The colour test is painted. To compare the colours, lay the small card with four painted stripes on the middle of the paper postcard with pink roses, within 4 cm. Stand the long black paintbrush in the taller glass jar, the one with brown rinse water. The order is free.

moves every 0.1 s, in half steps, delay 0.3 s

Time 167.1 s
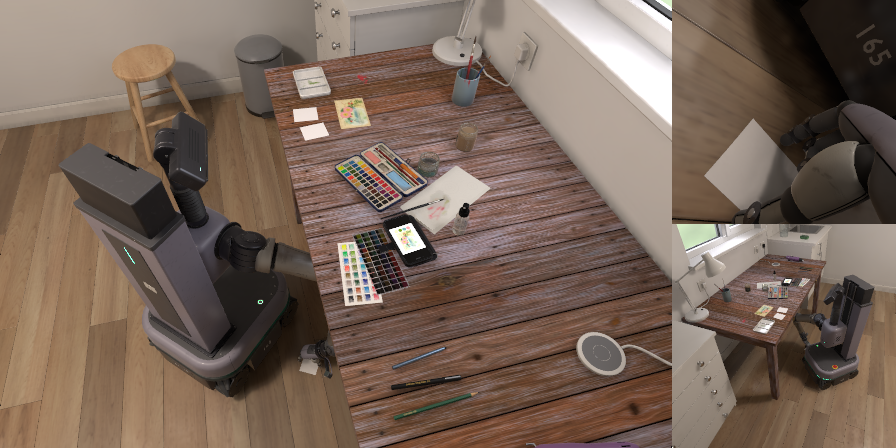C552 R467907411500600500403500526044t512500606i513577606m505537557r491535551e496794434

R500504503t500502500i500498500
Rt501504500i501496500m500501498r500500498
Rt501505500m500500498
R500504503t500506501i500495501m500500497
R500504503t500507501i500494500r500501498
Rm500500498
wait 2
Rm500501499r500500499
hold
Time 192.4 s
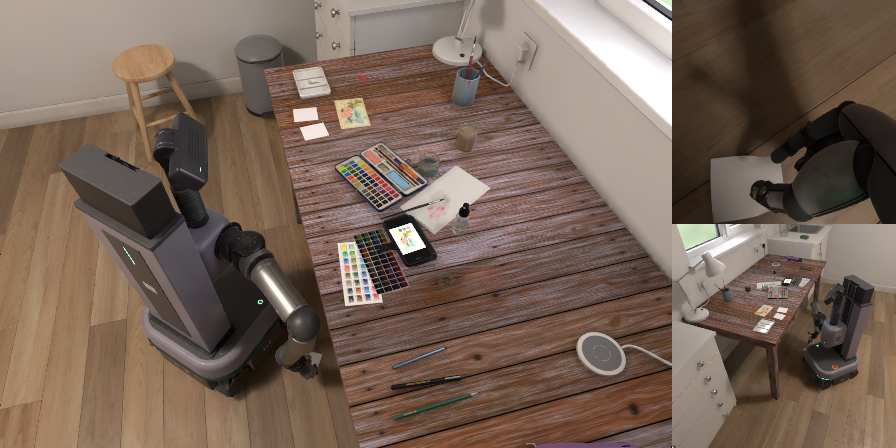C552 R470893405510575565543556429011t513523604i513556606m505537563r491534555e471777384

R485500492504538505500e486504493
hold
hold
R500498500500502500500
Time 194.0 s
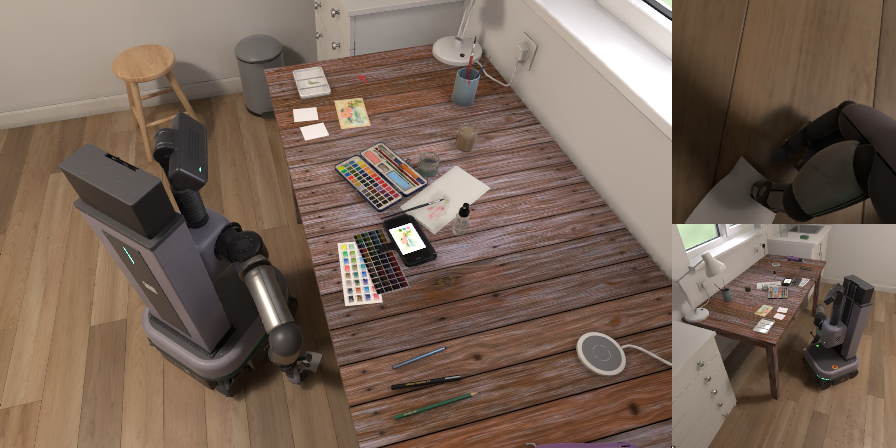C552 R465902402547572552485564425011t513523604i513556606m505537563r491534555e460786379

R500500500
hold
R501500502
R503504503
R502508506
R503508510
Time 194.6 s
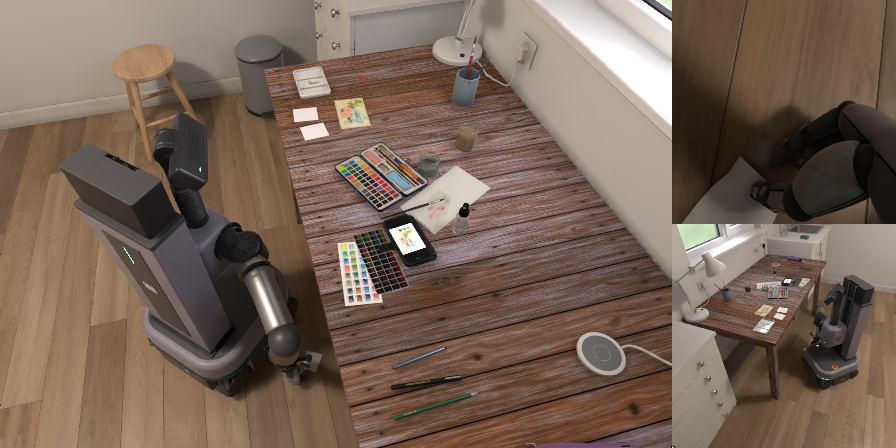C552 R465903402546572552485564425011t513523604i513556606m505537563r491534555e459787379

R503506513
R506504519
R505502522
R505500522
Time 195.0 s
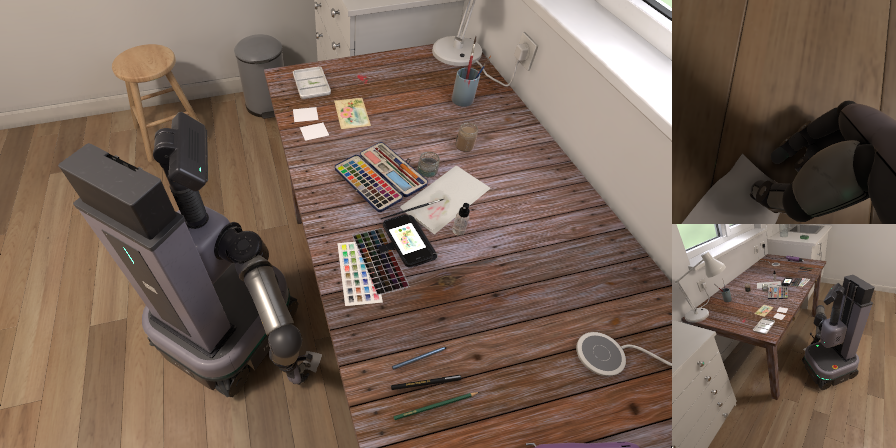C552 R466904403546572552485564425011t513523604i513556606m505537563r491534555e459788379

R504500520
R503498516
R503498513
hold
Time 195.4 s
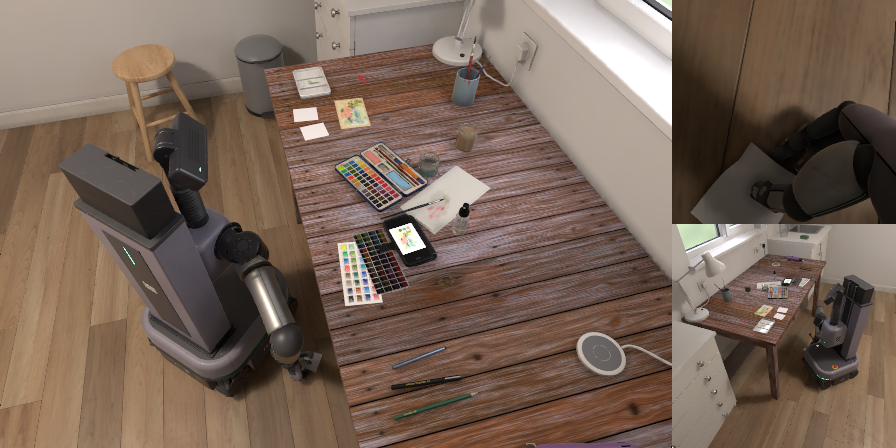C552 R466905406547572552485564425011t513523604i513556606m505537563r491534555e460790380

hold
hold
hold
Rt500505500i500495500
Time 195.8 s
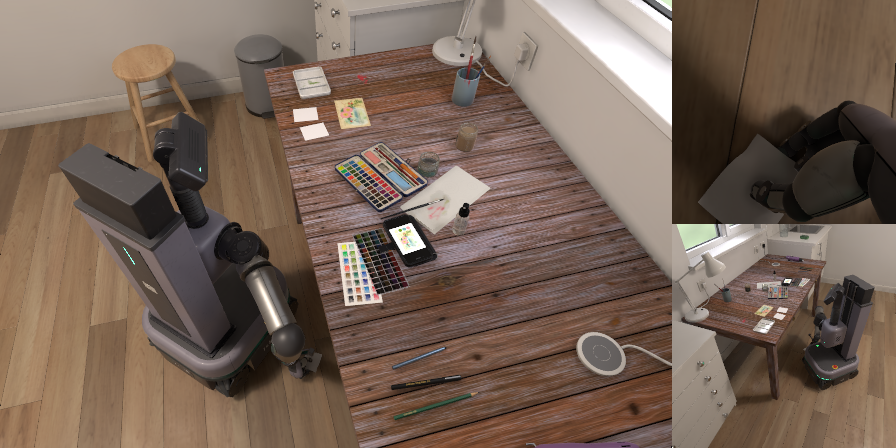C552 R467905408547572552484564425011t513523604i513556606m505537563r491534555e461790381

Ri500494500
R500500500t500505500i501494500
Rt500505500i501493500
Rt500504500i501494500
Rt500504500i501493499
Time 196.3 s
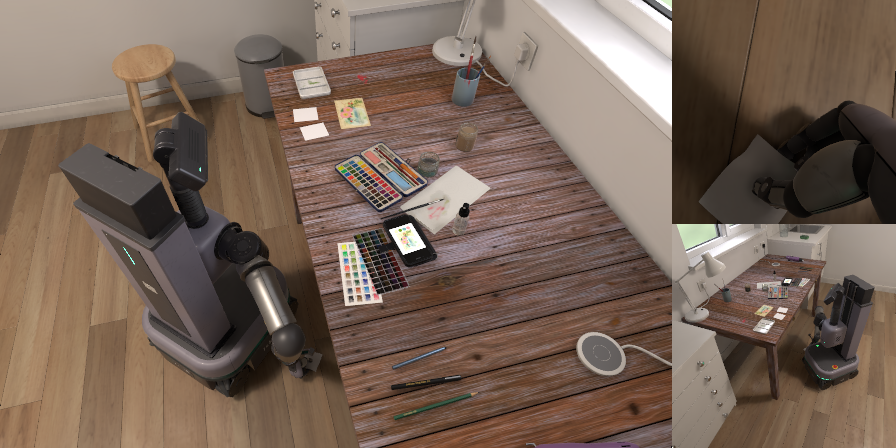C552 R467905408546572552485564425005t513527605i513551606m505537563r491534555e461790381

Rt500505500i501493499
Rt500506500i501494499
Rt500507500
Rt500509499i501495498
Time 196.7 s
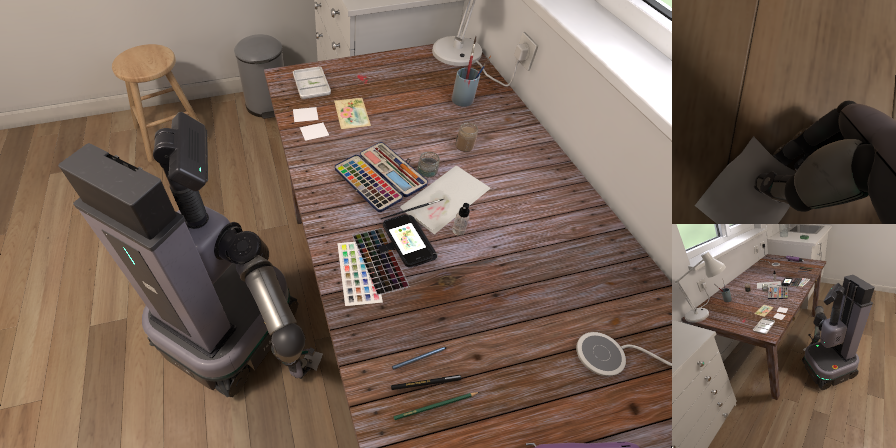C552 R467905408546572552485564425000t513530605i514545606m505537563r491534555e461790381

Rt500508498i500497499
Rt501510497i501493498m500500498r500500499
Rm500500497r500500498
R500498500502500499500
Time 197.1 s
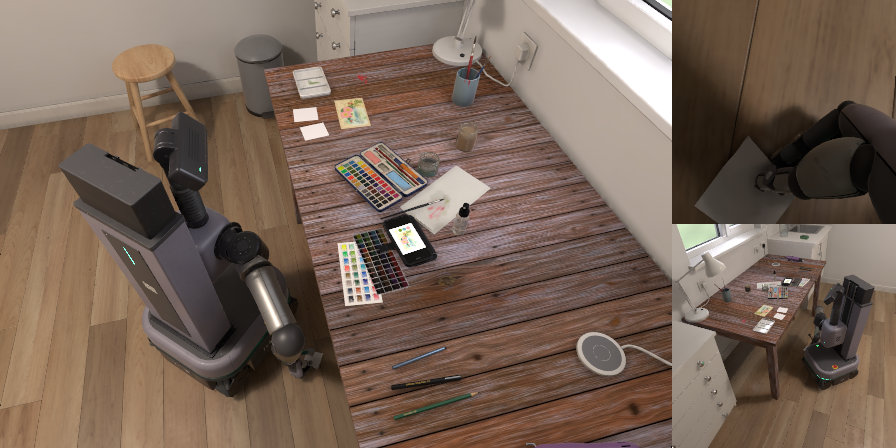C552 R467905408547572552485564425000t513531606i514543606m505537563r491534555e461790381

R500496500504500499500m500500497r500500498
R500494500507500499500r500500498
R500492500509500498500m500500498
R500490500512500498500r500501498
R500490503513500497500
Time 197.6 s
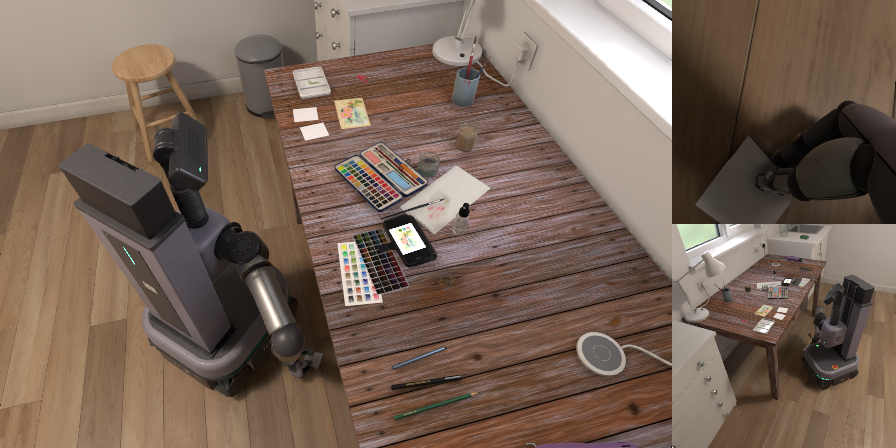C552 R467905408547571553485565426000t513532606i515543606m505537559r491534553e461790380

R500488503516500497500
R501488504516500497500
R501488504513500497500
R501490504513500497500
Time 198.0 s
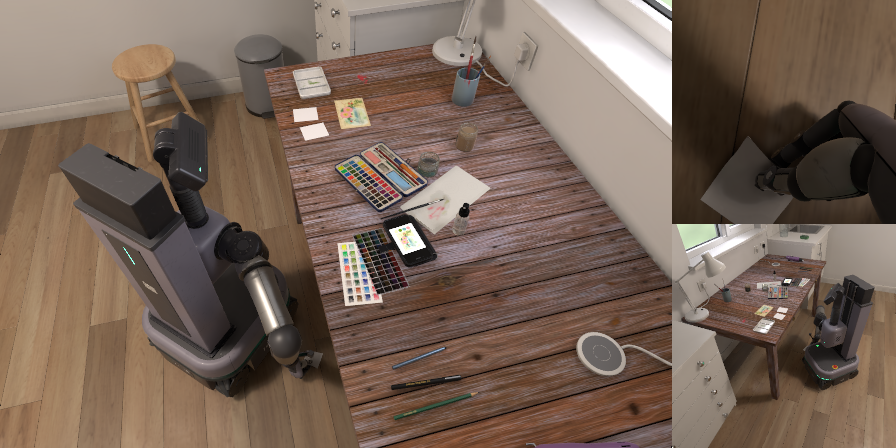C552 R467903408547567557485570430000t513532606i515543606m505537558r491535551e459789379

hold
hold
hold
hold
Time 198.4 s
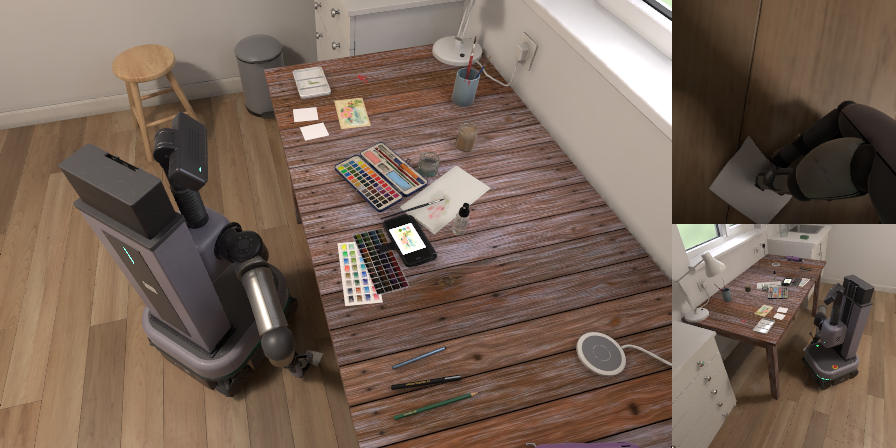C552 R467902409548562562487575436000t513532606i515543606m505537558r491535551e454787377

hold
R500486500497492497500
R499474498495484494500
R493454495491472489500
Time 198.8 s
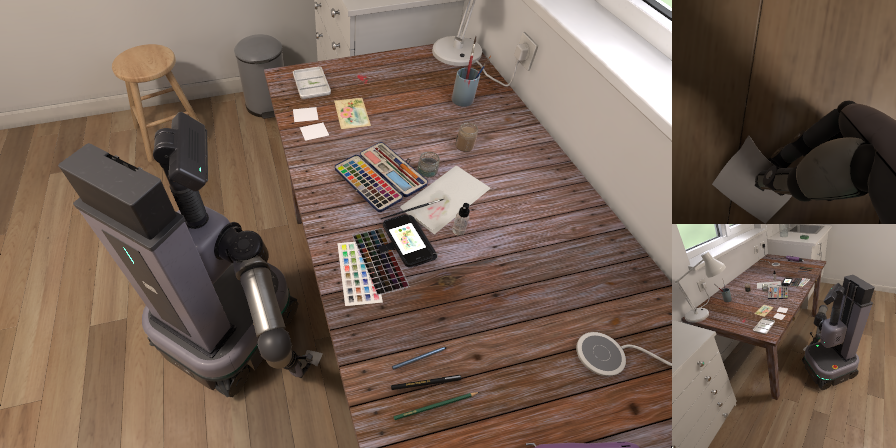C552 R467901409549560563487577437000t513532606i515543606m505537558r491535551e453787376

R487440490488464486500
R478430487487458485500t500509497
R471426485489456483500
R465426483489456483500
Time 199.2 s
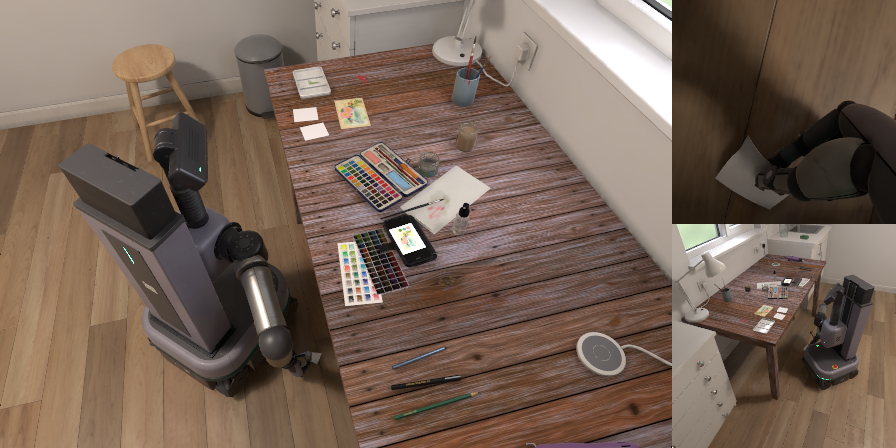C552 R466897409545560566496575434000t513532606i515543606m505537558r491535551e454784376

R459428480489456483500
R458432478489456483500
R461440478489458483500
R467454483491464486500
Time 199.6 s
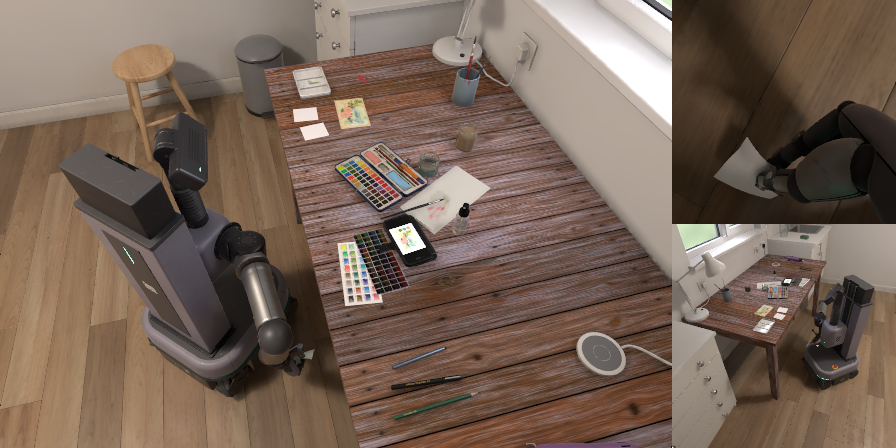C552 R461886406533562571518570431000t512532606i515543606m505537558r491535551e455774375

R474468488494474490500
R484480493
R492490496497492497500
hold
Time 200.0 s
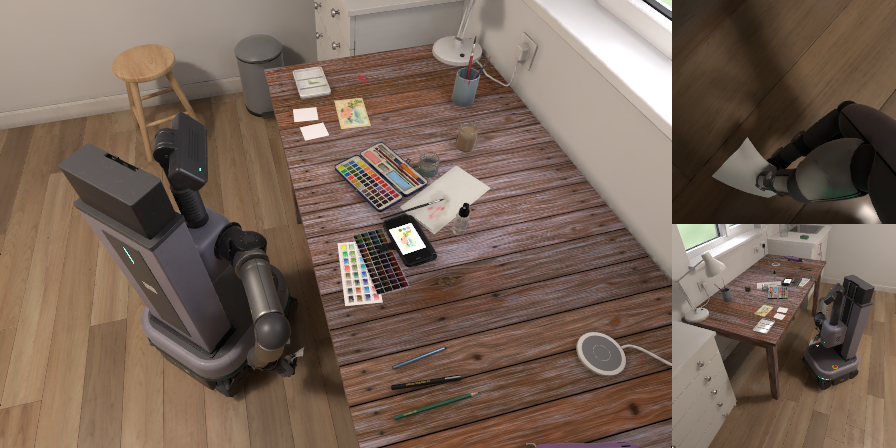C552 R455877403522564574539563433000t512532606i515543606m505537558r491535551e454766375

hold
hold
R500498500
R500496500
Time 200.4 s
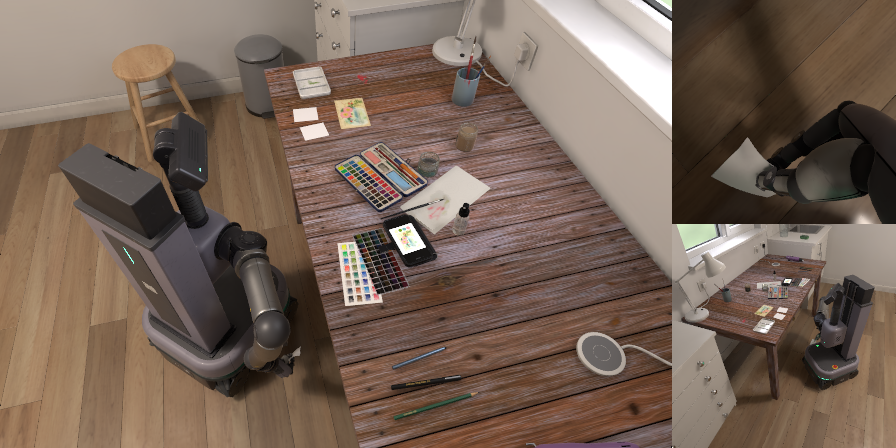C552 R454875402520564574544562435000t512532606i515543606m505537558r491535551e454764375

R500490500e496490498
R500482500e496482498
R500472500e496474498
R500464500e500466500
R500456500e500458500
R500448500e500450500
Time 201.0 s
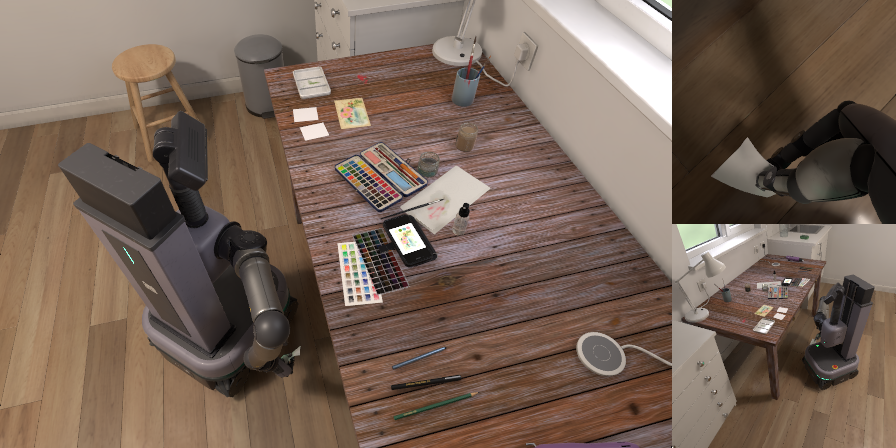C552 R454874402520564574544562435000t512532606i515543606m505537558r491535551e454762375

R501440502e500442500
R501432502e501434502
R500428500e503430503
R500432500e503436503
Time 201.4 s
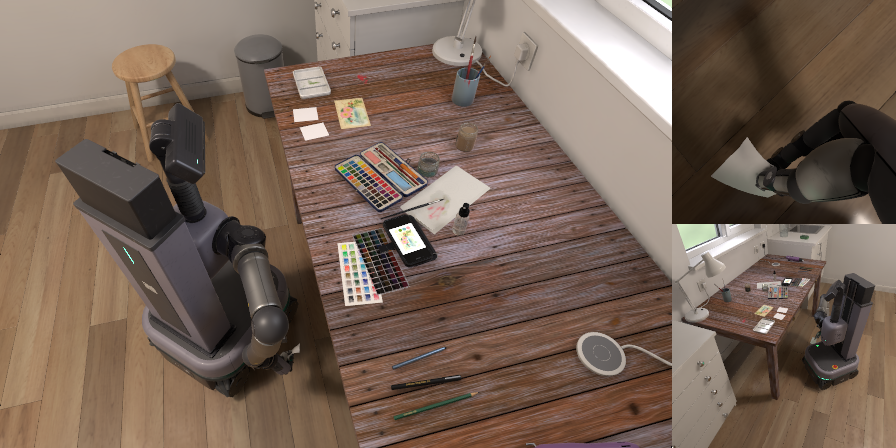C552 R454869402520564574544562435000t512532606i515543606m505537558r491535551e454756375

R500438500e501442502
R500442503e500446500
R500440503e500442500
R498440501e500442500
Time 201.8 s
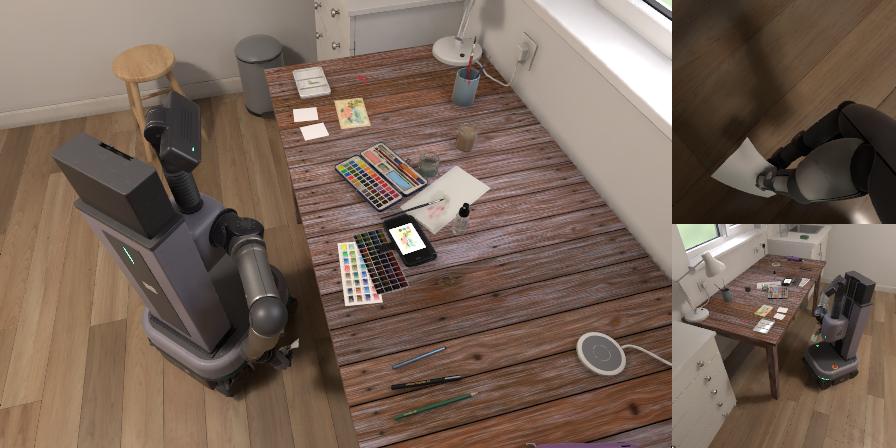C552 R454857402520565574543562434000t512532606i515543606m505537558r491535551e454745376

R500442500e500444500
R500442500e500444500
R500444500e500444500
R501448502e500450500
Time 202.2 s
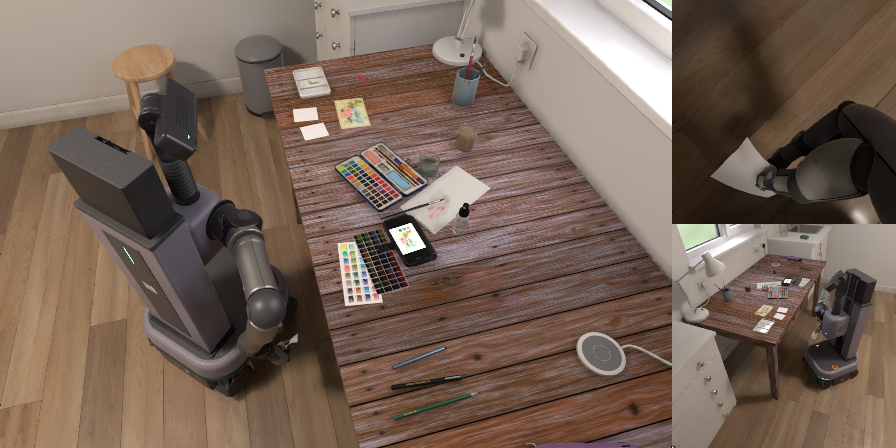C552 R454847402520564574543562434000t512532606i515543606m505537558r491535551e454736376

R501448502e500450500
R500448500e500450500
R498446501e500448500
R498446501e500448500
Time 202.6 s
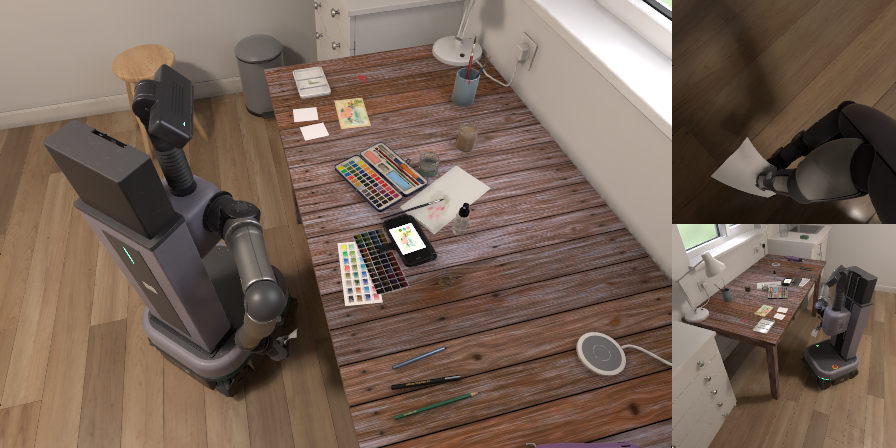C552 R454839402520564574544562435000t512532606i515543606m505537558r491535551e454727376

R498444501e500446500
R500444500e500446500
R500444500e500446500
R501444502e500446500
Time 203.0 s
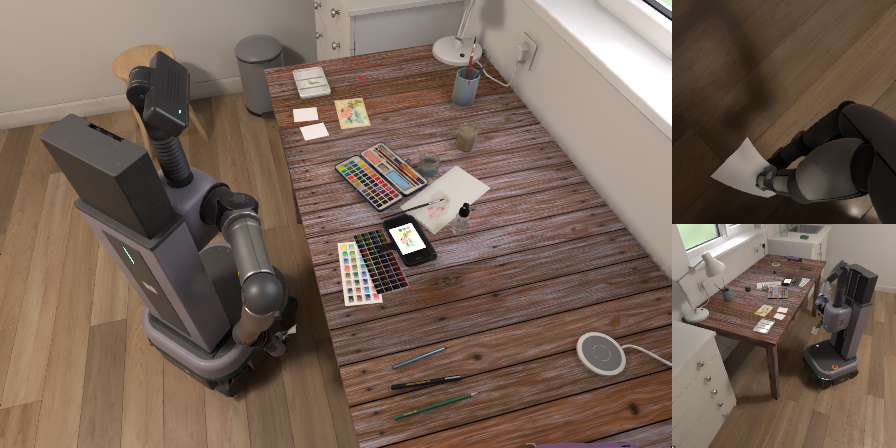C552 R454830402520564574544562435000t512532606i515543606m505537558r491535551e454719376

R500446503e499448498
R500442503e500444500
R500442500e500444500
R500440500e500442500
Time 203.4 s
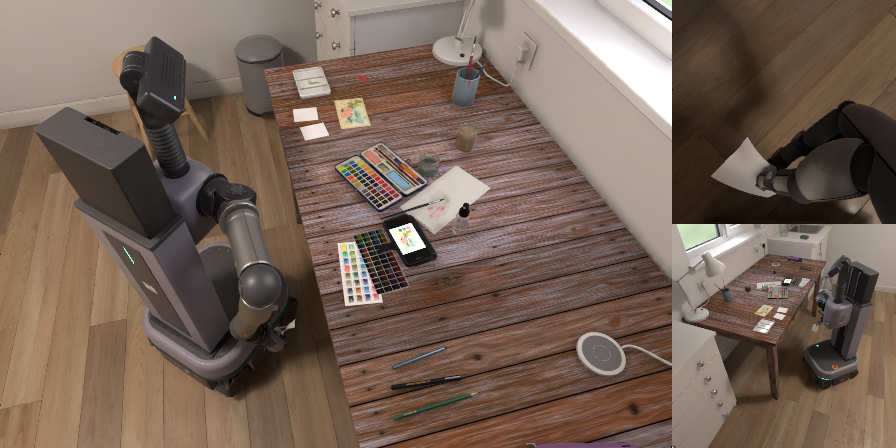C552 R454823402520564574543562435000t512532606i515543606m505537558r491535551e454710376

R500440500e500440500
R498442501e500444500
R500444503e500446500
R500444503e500446500
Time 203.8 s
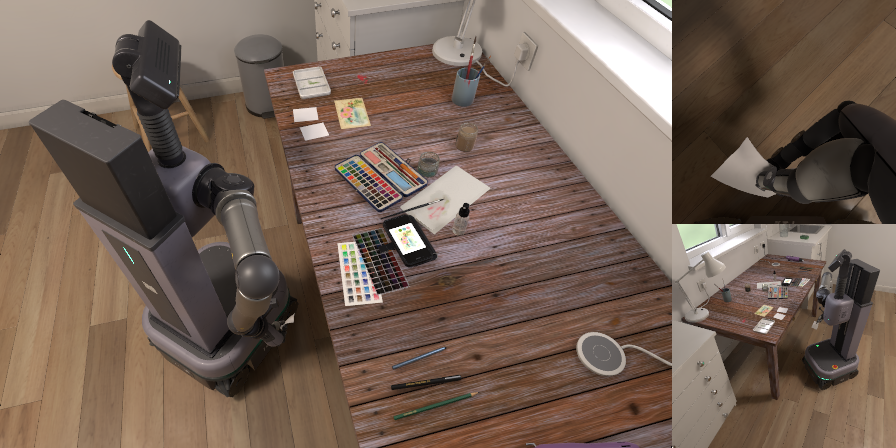C552 R454814402520564574543562435000t512532606i515543606m505537558r491535551e454701376

R501444502e500446500
R500444500e500446500
R500444500e500446500
R498444501e500444500
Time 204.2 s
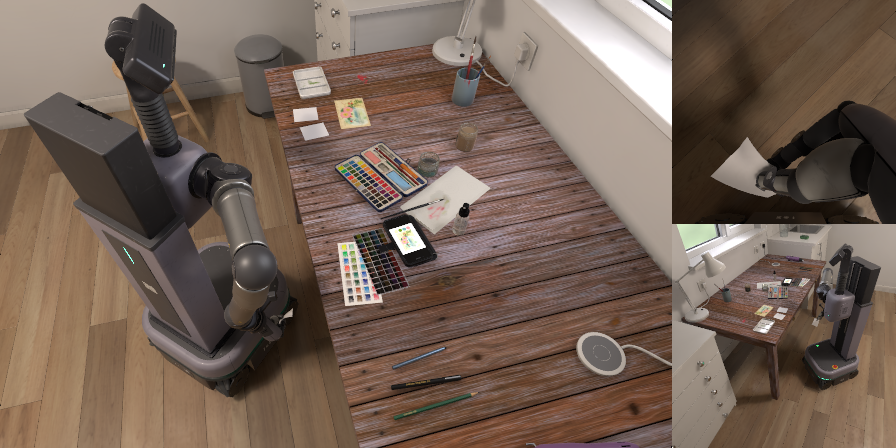C552 R454805402520564574543562434000t512532606i515543606m505537558r491535551e454692376

R500444503e500446500
R500444503e500446500
R500444500e500446500
R500444500e500446500
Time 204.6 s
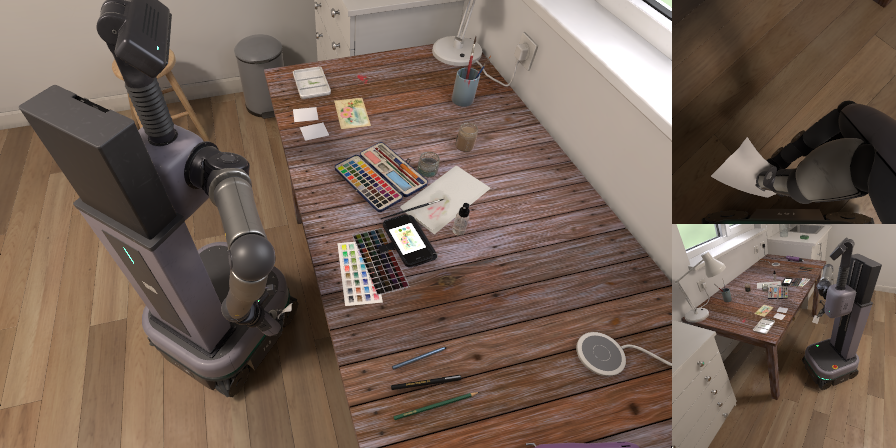C552 R454795402520564574544562435000t512532606i515543606m505537558r491535551e454684376

R500444500e500444500
R500446503e499448498
R500450503e497452497
R500458503e495458497
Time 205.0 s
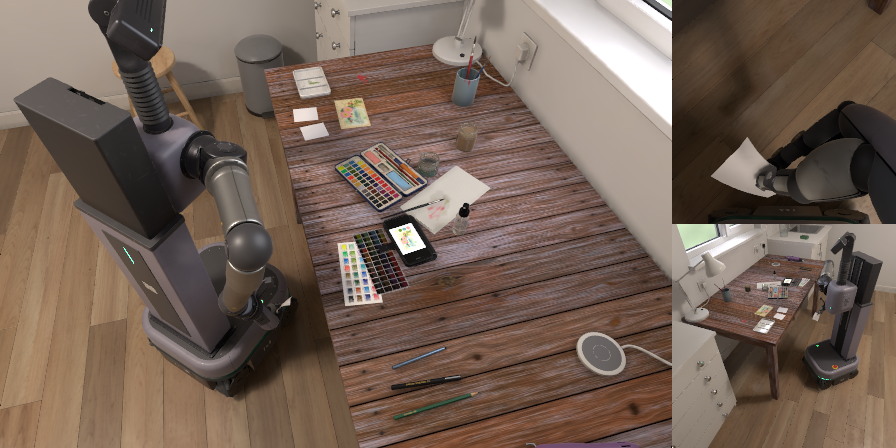C552 R454786402520564574543562435000t512532606i515543606m505537558r491535551e454675376

R498466501e495466497
R498474501
R498482501e500484500
hold
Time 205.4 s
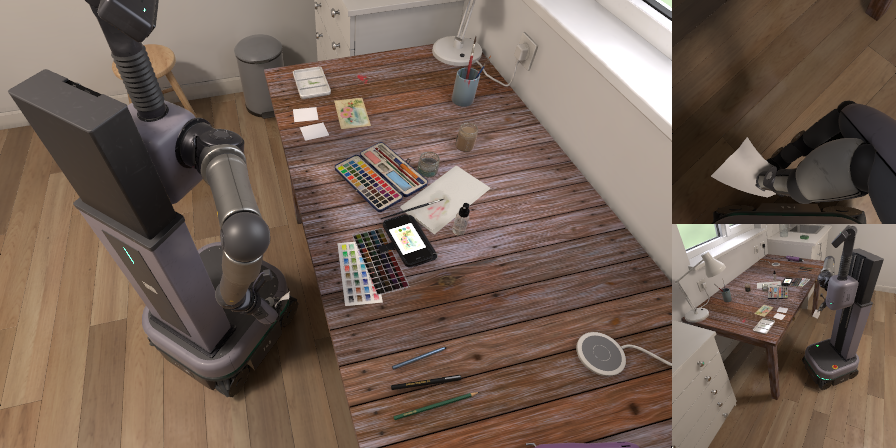C552 R454779402520564574544562435000t512532606i515543606m505537558r491535551e454667375

hold
hold
hold
R500496500
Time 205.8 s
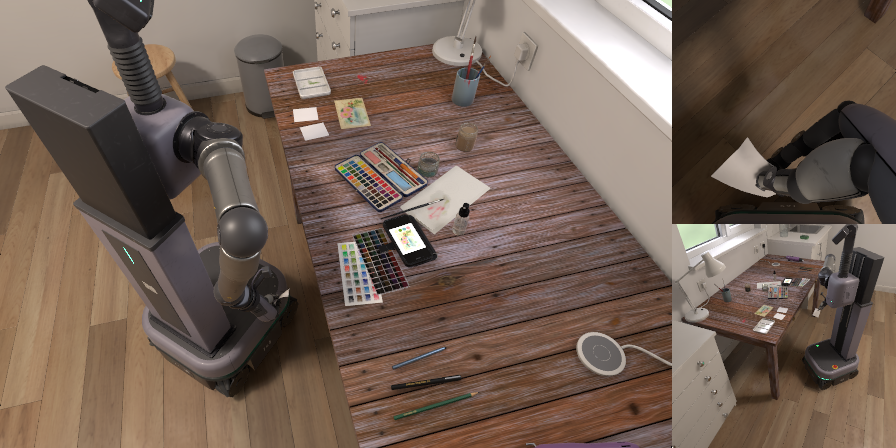C552 R454775402520564574543562435000t512532606i515543606m505537558r491535551e453664375

R500488500e500490500
R501478502e500480500
R500466503e500468500
R500454503e501456502
R498442501e505444503
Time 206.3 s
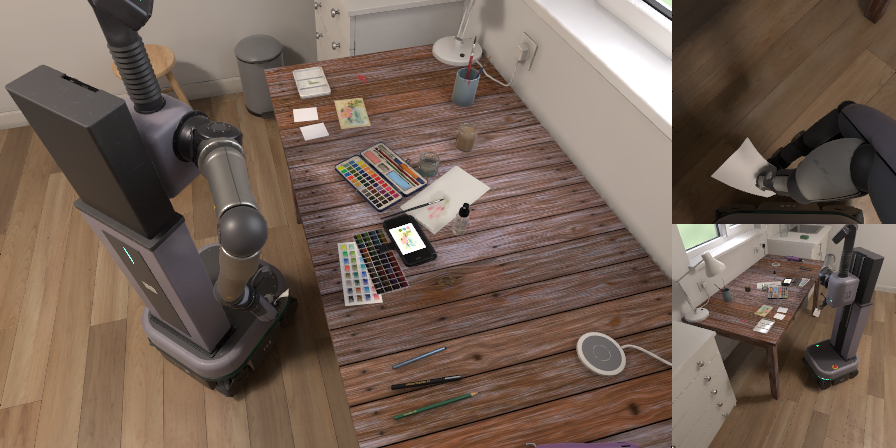C552 R454774402520564574544562435000t512532606i515543606m505537558r491535551e454663375

R498438501e504442502
R500438503e503440500
R500438503e500440500
R501436502e500438500
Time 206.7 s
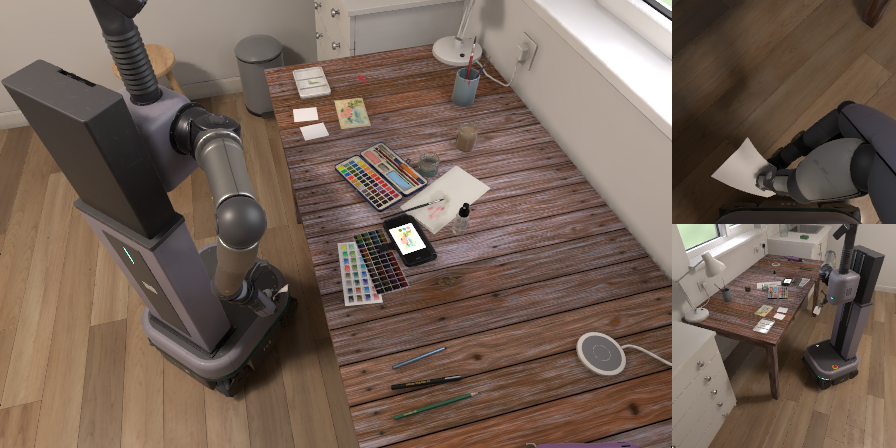C552 R454767402520564574543562434000t512532606i515543606m505537558r491535551e454657375

R501438502e500440500
R500438503e500440500
R500438503e500442500
R498438501e500440500
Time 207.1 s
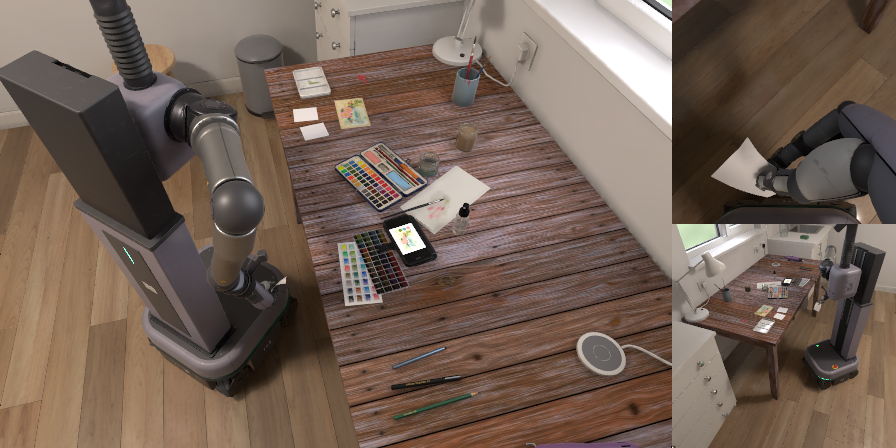C552 R454757402520564574544562435000t512532606i515543606m505537558r491535551e454647376

R498438501e500440500
R498438501e500440500
R500438503e500440500
R500438503e500440500
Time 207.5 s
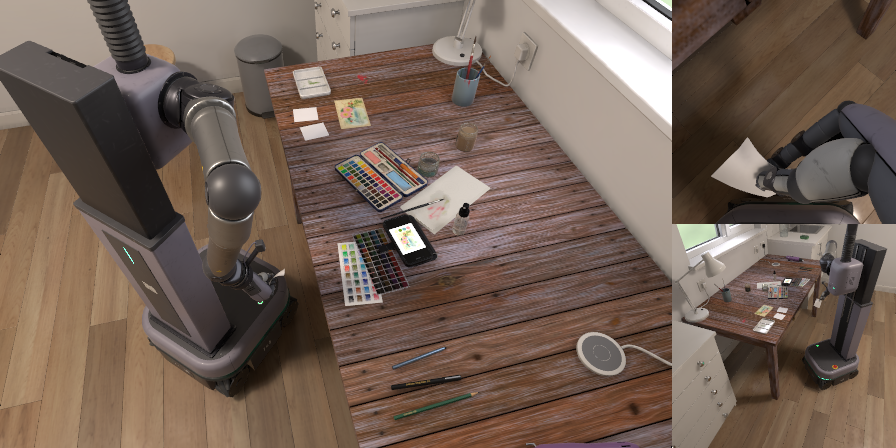C552 R454747402520564574543562435000t512532606i515543606m505537558r491535551e454637376

R501440502e500442500
R501438502e500440500
R500438503e500440500
R498436501e500438500
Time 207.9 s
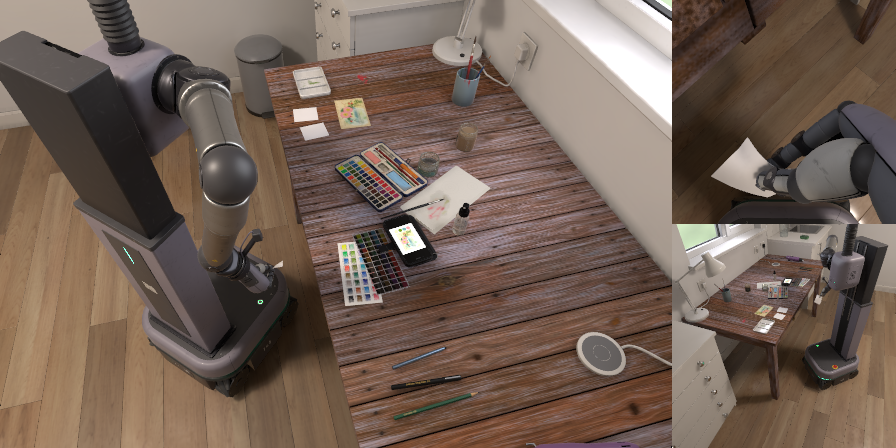C552 R454738402520564574544562435000t512532606i515543606m505537558r491535551e454628376

R498438501e500440500
R498440501e500440500
R500444503e500446500
R500448503e499450498
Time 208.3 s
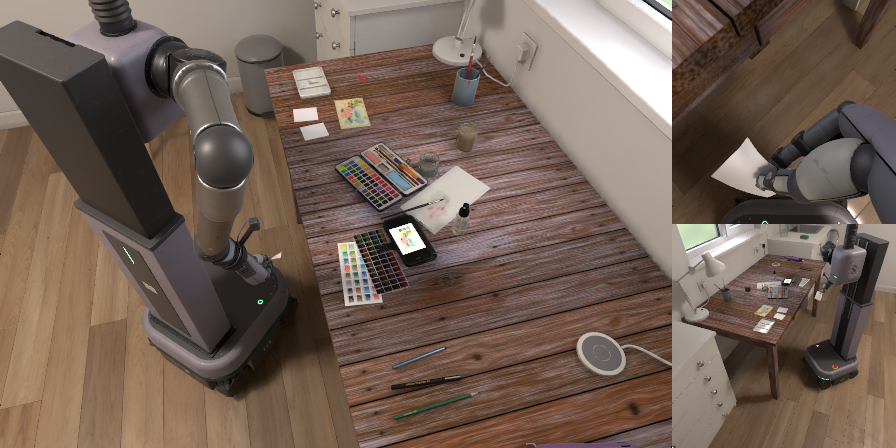C552 R454728402520564574544562435000t512532606i515543606m505537558r491535551e454618376

R500458503e495458497
R500468503e495470497
hold
hold
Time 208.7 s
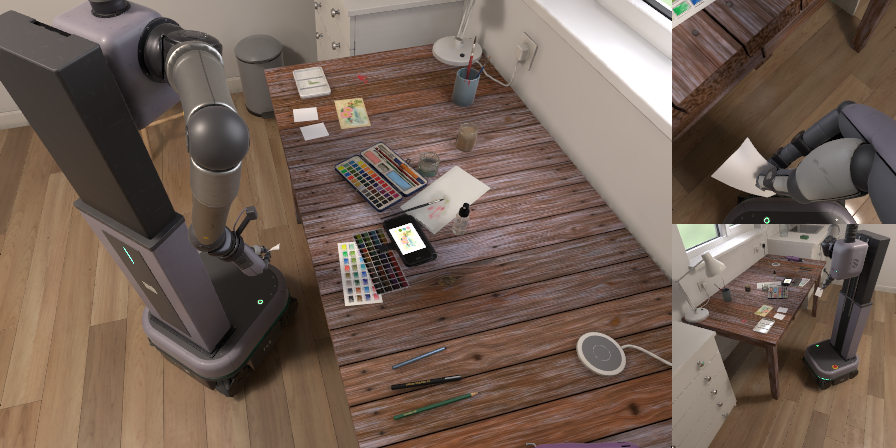C552 R454719402520564574544562435000t512532606i515543606m505537558r491535551e454609376

hold
hold
hold
R502490506503496495500
